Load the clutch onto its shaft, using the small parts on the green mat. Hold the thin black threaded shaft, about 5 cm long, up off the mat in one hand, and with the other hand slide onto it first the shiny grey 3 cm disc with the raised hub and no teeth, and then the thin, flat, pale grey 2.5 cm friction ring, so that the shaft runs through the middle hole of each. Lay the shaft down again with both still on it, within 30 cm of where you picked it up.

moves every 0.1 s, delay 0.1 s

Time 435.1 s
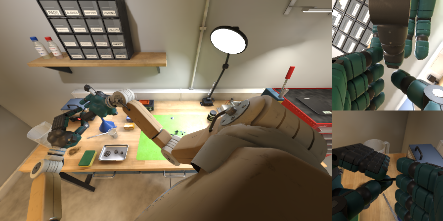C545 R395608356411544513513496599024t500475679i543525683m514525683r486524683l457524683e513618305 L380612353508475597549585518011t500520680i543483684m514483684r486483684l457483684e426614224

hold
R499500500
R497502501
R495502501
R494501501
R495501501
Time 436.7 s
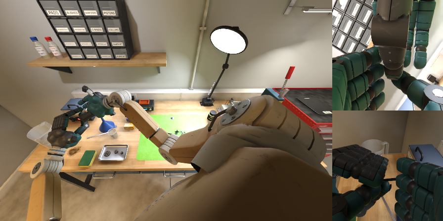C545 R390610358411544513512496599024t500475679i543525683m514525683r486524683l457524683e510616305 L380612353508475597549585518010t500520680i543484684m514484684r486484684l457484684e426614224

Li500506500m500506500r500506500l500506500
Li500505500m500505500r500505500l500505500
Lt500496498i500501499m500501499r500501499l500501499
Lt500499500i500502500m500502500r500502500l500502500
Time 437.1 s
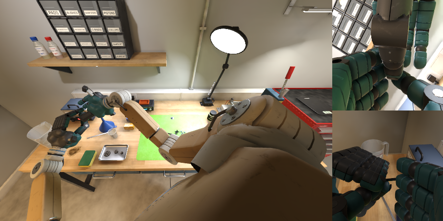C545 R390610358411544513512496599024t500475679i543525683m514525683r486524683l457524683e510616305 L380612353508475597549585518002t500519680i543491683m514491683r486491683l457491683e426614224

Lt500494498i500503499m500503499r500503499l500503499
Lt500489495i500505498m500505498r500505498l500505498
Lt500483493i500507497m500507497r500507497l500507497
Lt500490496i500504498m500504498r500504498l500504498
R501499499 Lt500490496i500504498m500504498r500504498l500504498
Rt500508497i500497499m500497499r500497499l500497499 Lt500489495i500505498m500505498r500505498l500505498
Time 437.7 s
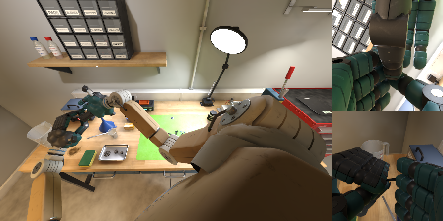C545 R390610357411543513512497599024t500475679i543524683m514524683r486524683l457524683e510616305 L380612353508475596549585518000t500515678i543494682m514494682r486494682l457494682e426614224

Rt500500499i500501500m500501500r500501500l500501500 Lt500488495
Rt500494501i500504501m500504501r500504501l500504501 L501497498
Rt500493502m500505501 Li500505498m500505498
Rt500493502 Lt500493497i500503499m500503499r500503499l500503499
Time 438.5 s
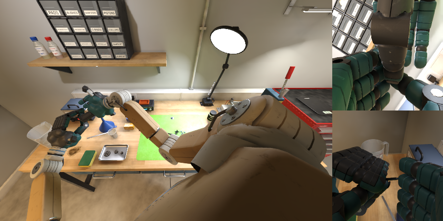C545 R391610358411544513513496599036t500467681i543529684m514529684r486529684l457529684e510617305 L380612353508475596549585518000t500515679i543493683m514493683r486493683l457493683e426614224

Rt500501500
hold
hold
R502497498
R504497498
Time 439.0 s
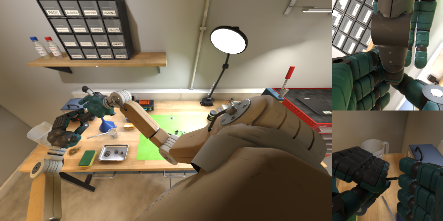C545 R391610358411544513513496599037t500466681i543529684m514529684r486529684l457529684e510617305 L380612353508475597549585518000t500515679i543493683m514493683r486493683l457493683e426614224

R509496498
R513495497
R518493496
R522491496
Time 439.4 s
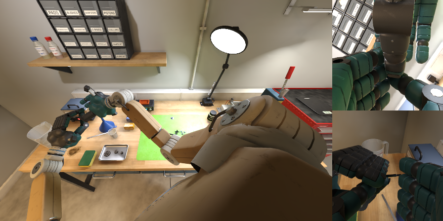C545 R394609357411543513513496599036t500467681i543529684m514529684r486529684l457529684e513618305 L380612353508475596549585518000t500515679i543493683m514493683r486493683l457493683e426614224

R525491496
R524492495
R518493496
R511495497
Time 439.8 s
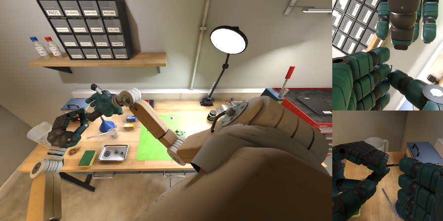C545 R404606356411543513513496599036t500467681i543529684m514529684r486529684l457529684e520620306 L380612353508475596549585518000t500515679i543493683m514493683r486493683l457493683e426614224

R505497498
hold
hold
hold
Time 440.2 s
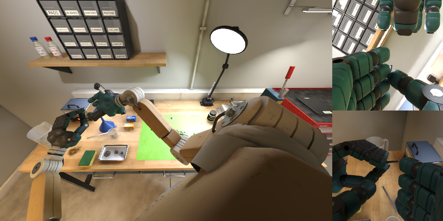C545 R407605355411544513513496599036t500467681i543529684m514529684r486529684l457529684e523620306 L380612353508475597549585518000t500515679i543493683m514493683r486493683l457493683e426614224

R504500501500501499500t500502499 L502497498500501499500
R508502505500501497500i500499500m500499500r500499500l500499500 L503496498500502497500
R514505510499502496500 L504495498501503495500
R518507514498503494500 L506495499501504493500
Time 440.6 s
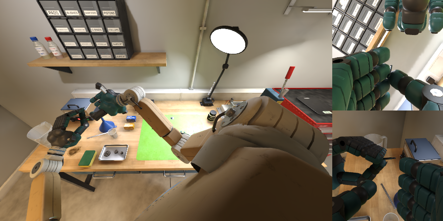C545 R409606357412546514514496599035t500468680i543529684m514529684r486529684l457529684e524620308 L381611353509475596552584517000t500515679i543493683m514493683r486493683l457493683e426614224

R524511518498504492500t500501500 L507494499501505491500
R529513521498505491500 L509492499501507490500t500495498i500503499m500504498r500503499l500503499
R533516523498506490500 L509492498501508489500
R534516523497506490500 L509491497500508488500t500494498m500505498
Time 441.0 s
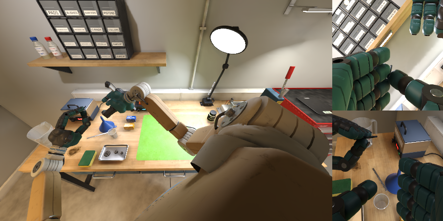C545 R420612366420557518520498598033t500469680i543528684m514528684r486528684l457528684e532618315 L384609353514472595565575513000t500515679i543494683m514494683r486494683l457494683e425613225

R535516522497506490500 L508492497500508487500t500492497i500504499r500504499l500504499
R537516520497507490500 L509492497501508488500t500490496i500505498m500506497r500505498l500505498
R537517519497507490500 L508492497501508488500t500489495
R537517518497507490500 L508491497500508488500t500487495i500506498m500507497r500506498l500506498
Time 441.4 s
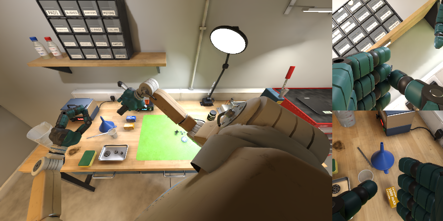C545 R436621376431569522529499596033t500469680i543528684m514528684r486528684l457528684e543613323 L387606353520468593579561504000t500514679i543494683m514494683r486494683l457494683e425613225

R537517517496508490500 L508491497500508488500
R538518517496508490500 L509491496500509488500
R538518516496508490500 L508492496500509488500
R537517515495508490500 L508491496500509488500
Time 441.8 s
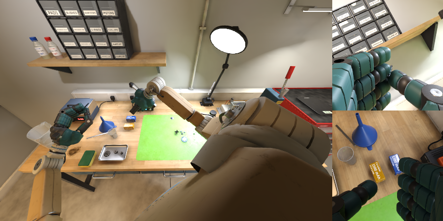C545 R453629385445580524540500592033t500469680i543528684m514528684r486528684l457528684e553609327 L391603352525464590589545493000t500514679i543494683m514494683r486494683l457494683e424612226

R538518515495509491500 L508491496500509488500
R538519514494510491500 L508491496499509489500
R538519514494510491500 L508491495499509489500
R538518513494510491500 L507491495499509489500
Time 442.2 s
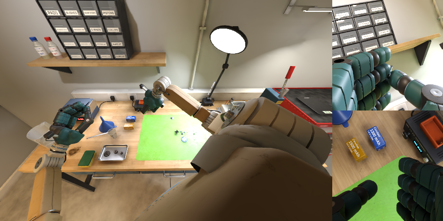C545 R470639392460589523553502585033t500469680i543528684m514528684r486528684l457528684e560605330 L394600351530460587594528480000t500514679i543494683m514494683r486494683l457494683e423611228

R538519512493511491500 L507492495499510489500
R537520512493512491500 L507491495499510489500
R536519512493512492500 L507491495499509489500
R535518511492512492500 L508491494499510489500
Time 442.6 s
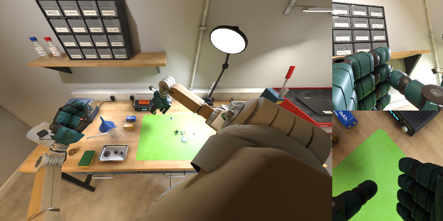C545 R487649398476595518567503575033t500469680i543528684m514528684r486528684l457528684e564601333 L397597350535456583593511466000t500514679i543494683m514494683r486494683l457494683e423610229

R534517510491513493500 L508491494499510489500
R532517510492514493500 L507491494498510489500
R531516509492513493500 L507491494498510490500
R528514508493512494500 L507491493499510490500
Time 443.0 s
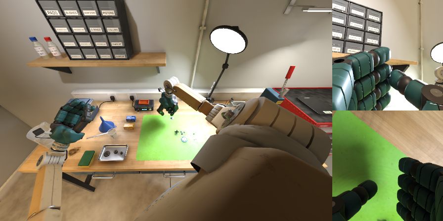C546 R502658403489599508581504559033t500469680i543528684m514528684r486528684l457528684e565598335 L400594348539452578588494452000t500514679i543494683m514494683r486494683l457494683e422609230

R524512507494511495500 L506492493498511490500
R519509505495509496500 L506491493498511490500
R513505503497506497500 L506491493498511490500t500488495i500506497m500508496r500506497l500506497
R509503502498503498500 L507491493498511490500
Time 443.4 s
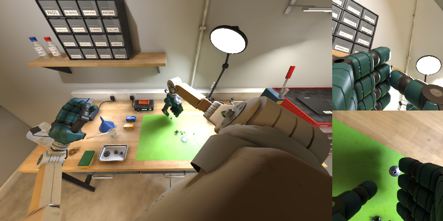C546 R512664406496600500589504546033t500469680i543528684m514528684r486528684l457528684e562596338 L403591346544448573577479439000t500514679i543494683m514494683r486494683l457494683e422608231

R505500500 L507491493498511491500
L506492493498511491500
L506491492497511491500
R500498498501501500500 L506491492497511491500
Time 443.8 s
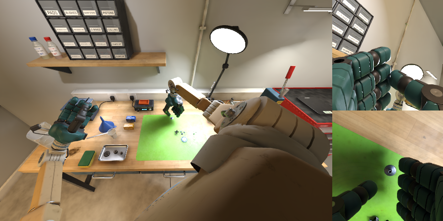C546 R514664407497600498590503544033t500469680i543528684m514528684r486528684l457528684e561596339 L405589344547444568561466429000t500514679i543495683m514495683r486495683l457495683e421607232

L506491492497511491500
L505491492497511491500
L505491492498512492500
L505492491498512492500
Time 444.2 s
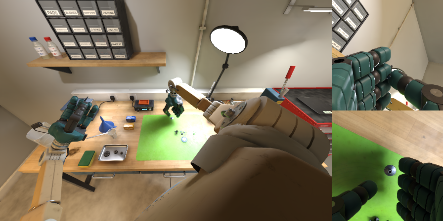C546 R514665407497600499590503544033t500469680i543528684m514528684r486528684l457528684e562596338 L407586341550440562543455422000t500514679i543495683m514495683r486495683l457495683e421607233

L505492491497512492500
L506492491496512492500
L505492491497511492500
L504493491497511493500
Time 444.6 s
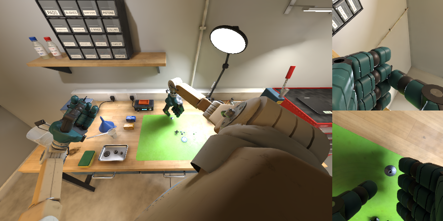C546 R513665407497600499590503544033t500469680i543528684m514528684r486528684l457528684e562596338 L410583338554436556522447418000t500514679i543495683m514495683r486495683l457495683e421605234

L504493492498509494500
L503494494498507496500
L503495495499505497500t500490496i500505498m500507496r500504498l500504498
L502496495499504498500t500495499i500502499m500505498r500502499l500502499
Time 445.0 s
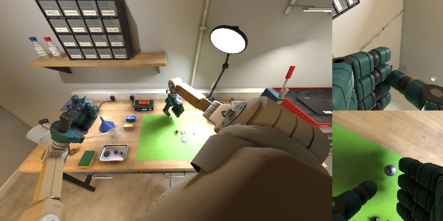C546 R513665407497600499590503544033t500469680i543528684m514528684r486528684l457528684e562596338 L411581336555434551507442418000t500514679i543495683m514495683r486495683l457495683e421605235

Lt500498499i500501499m500504498r500501499l500501499
L501497497
Li500502499
Lt500496499
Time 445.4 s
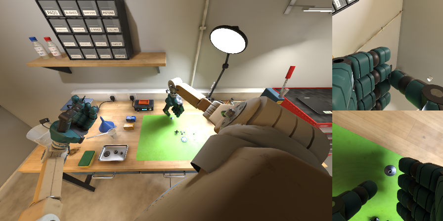C546 R513665407497600499590503544033t500469680i543528684m514528684r486528684l457528684e562596338 L411581336555434550504442419000t500515679i543494683m514494683r486494683l457494683e421604235

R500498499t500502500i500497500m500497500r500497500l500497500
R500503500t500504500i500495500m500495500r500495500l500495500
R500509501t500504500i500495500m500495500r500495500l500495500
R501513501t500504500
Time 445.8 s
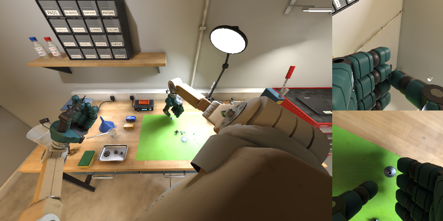C546 R513666408497600499590503544028t500471680i543525684m514525684r486525684l457525684e561596339 L411581336555434550504442419000t500516680i543494683m514494683r486494683l457494683e421605235

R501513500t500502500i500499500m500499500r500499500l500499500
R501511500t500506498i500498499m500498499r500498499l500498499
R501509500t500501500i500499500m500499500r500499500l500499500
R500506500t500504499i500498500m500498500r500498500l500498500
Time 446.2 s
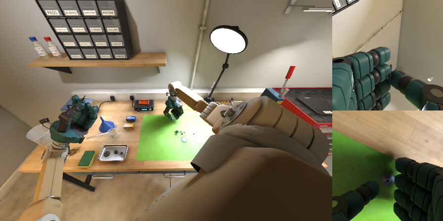C546 R514673409497600499590503544022t500475679i543522683m514522683r486522683l457522683e558597338 L411581336555434550504442419000t500516680i543494683m514494683r486494683l457494683e421605235

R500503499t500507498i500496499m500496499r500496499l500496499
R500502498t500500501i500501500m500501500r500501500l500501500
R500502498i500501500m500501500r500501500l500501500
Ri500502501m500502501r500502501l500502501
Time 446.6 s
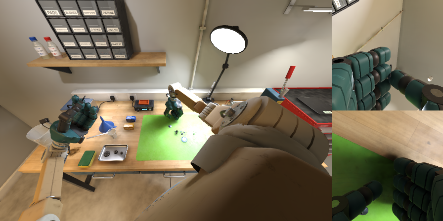C546 R514675409497600499590503544017t500477679i543521683m514521683r486521683l457521683e557598338 L411581336555434550504442419000t500516680i543494683m514494683r486494683l457494683e421605235

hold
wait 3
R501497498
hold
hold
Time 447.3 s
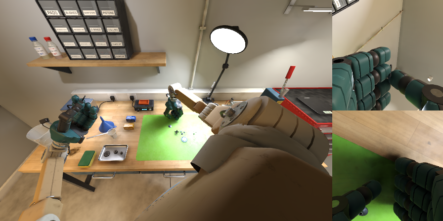C546 R514675409497600499590503544021t500476680i543522684m514522684r486522684l457522684e557598338 L411581336555434550504442419000t500516680i543494683m514494683r486494683l457494683e421605235

hold
R500494497t500496500i500503500m500503500r500503500l500503500
R500490495
R500486493500498500500
R499483489500497500500
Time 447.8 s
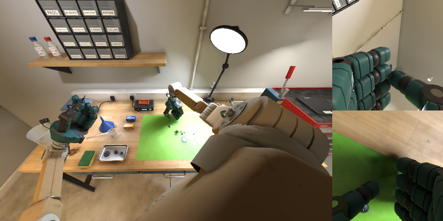C546 R514673408497600499590503544025t500473680i543525684m514525684r486525684l457525684e558598337 L411581336555434550504442419000t500516680i543494683m514494683r486494683l457494683e421605235

R497485486500494500500
R497489483500490500500
R496493480500487500500
R496495478499485500500
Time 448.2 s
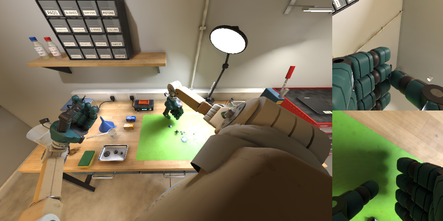C546 R513668402497600499584503555027t500472680i543525684m514525684r486525684l457525684e562599336 L411581336555434550504442419000t500516680i543494683m514494683r486494683l457494683e421605235

R495497477499484500500
R495497478500484500500
R495498479500485500500
R496498480499486500500
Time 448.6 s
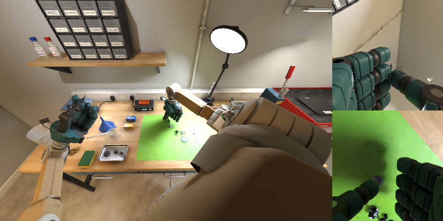C546 R510667393498600499568502573027t500472680i543525684m514525684r486525684l457525684e566602331 L411581336555434550504442419000t500516680i543494683m514494683r486494683l457494683e421604235

R497501483499489500500
R498504489500492500500
R499505494
R500504497500499500500
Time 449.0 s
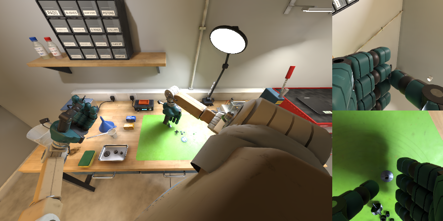C545 R509669387498600498556502583027t500472680i543525684m514525684r486525684l457525684e567604328 L411581336555434550504442419000t500516680i543494683m514494683r486494683l457494683e421604236

R500501498
hold
hold
R500502498t500503500i500497500m500497500r500497500l500497500
R500506498t500503499i500498499m500498499r500498499l500498499
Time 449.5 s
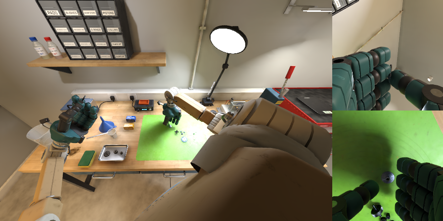C546 R509670387498600498556503583027t500472680i543525684m514525684r486525684l457525684e566605327 L411581336555434550504442419000t500516680i543494683m514494683r486494683l457494683e421604236

R500506498t500502500i500497500m500497500r500497500l500497500
R500505498t500503499i500498499m500498499r500498499l500498499
R500504498t500507498i500497499m500497499r500497499l500497499
R500503499t500501500i500499500m500499500r500499500l500499500
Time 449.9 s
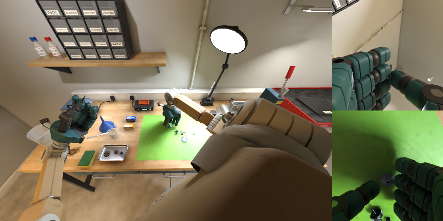C546 R509673387498600498556503583022t500474680i543522683m514522683r486522683l457522683e565606326 L411581336555434550504442419000t500516680i543494683m514494683r486494683l457494683e421604236

R500501499t500504499i500499500m500499500r500499500l500499500
R500500499t500498501i500501501m500501501r500501501l500501501
hold
R501499498
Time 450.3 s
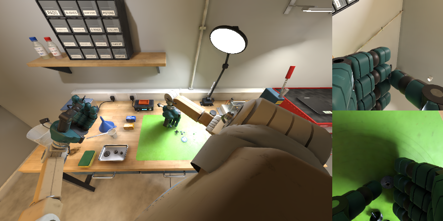C546 R509675387498600498556503583018t500477679i543521683m514521683r486521683l457521683e565607326 L411581336555434550504442419000t500516680i543494683m514494683r486494683l457494683e421604236

hold
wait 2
R500499499
R500500499
R500500498
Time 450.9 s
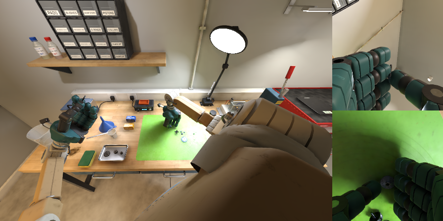C545 R509676387498600498556502583021t500476680i543522684m514522684r486522684l457522684e565607326 L411581336555434550504442419000t500516680i543494683m514494683r486494683l457494683e421604236

R500500498
R500499498
hold
hold
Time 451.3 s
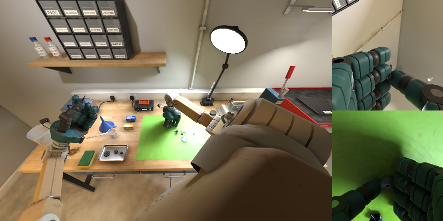C545 R509676387498600498556503583021t500476680i543522684m514522684r486522684l457522684e564607325 L411581336555434550504442419000t500516680i543494683m514494683r486494683l457494683e421604236

hold
R500499498
hold
hold
Lt500495498m500503498
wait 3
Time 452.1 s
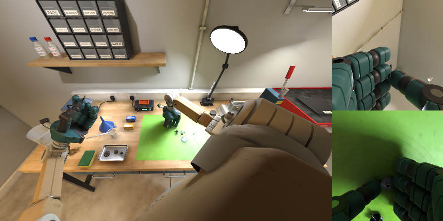C545 R509677387498600498556502583021t500476680i543522684m514522684r486522684l457522684e564608325 L411581336555434550504442419000t500515679i543494683m514494683r486494683l457494683e421604236

hold
hold
R500499499
hold
R500499499500500500500
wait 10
Rt500502501i500497500m500497500r500497500l500497500
Rt500502500i500499500m500499500r500499500l500499500
Rt500506498i500497499m500497499r500497499l500497499
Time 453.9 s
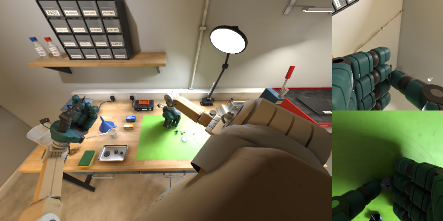C545 R509677387499600498556502583019t500476680i543521684m514521684r486521684l457521684e564608326 L411581336555434550504442419000t500515679i543494683m514494683r486494683l457494683e420604236

Rt500511496i500495498m500495498r500495498l500495498
Rt500509497
Rt500509497i500496499m500496499r500496499l500496499
R500498498t500507497i500497499m500497499r500497499l500497499
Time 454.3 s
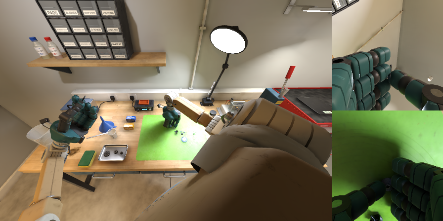C546 R509677387499600498556502583007t500484678i543516682m514516682r486516682l457516682e564608325 L411581336555434550504442419000t500515679i543494683m514494683r486494683l457494683e421604236

Rt500495503i500501502m500501502r500501502l500501502
Rt500495502i500503501m500503501r500503501l500503501
Rt500499502i500501501m500501501r500501501l500501501
Rt500507498i500497499m500497499r500497499l500497499
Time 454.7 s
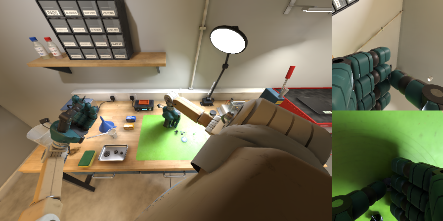C545 R509677387498600498556503583007t500484678i543517683m514517683r486517683l457517683e564608325 L411581336555434550504442419000t500515679i543494683m514494683r486494683l457494683e421604236

Rt500509497i500496499m500496499r500496499l500496499
Rt500508497i500496499m500496499r500496499l500496499
Rt500506497i500497499m500497499r500497499l500497499
Rt500503500i500498500m500498500l500498500
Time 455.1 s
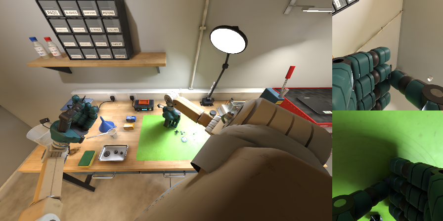C546 R509677387498600498556503583000t500491676i543513682m514513682r486513682l457513682e564608325 L411581336555434550504442419000t500515679i543494683m514494683r486494683l457494683e421604236

Rt500501500i500499500m500499500r500499500l500499500
Rt500498502i500500501m500500501r500500501l500500501
Rt500499501
Rt500500501i500499500m500499500r500499500l500499500
Rt500501500i500498500m500498500r500498500l500498500
Rt500502499
Rt500503499
Rt500500501i500500499m500500499r500500499l500500499
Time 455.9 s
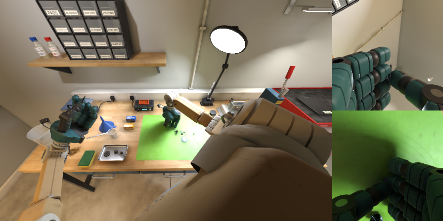C545 R509677387499600498556502583000t500492677i543511683m514511683r486511683l457511683e564608326 L411581336555434550504442419000t500515679i543494683m514494683r486494683l457494683e421604236

R500498498t500494502i500503500m500503500r500503500l500503500
R500497498t500487503i500507501m500507501r500507501l500507501
R501496498t500489503i500504501m500504501r500504501l500504501
R501495499501500499500t500487502i500507501m500507501r500507501l500507501
R500496499502500499500
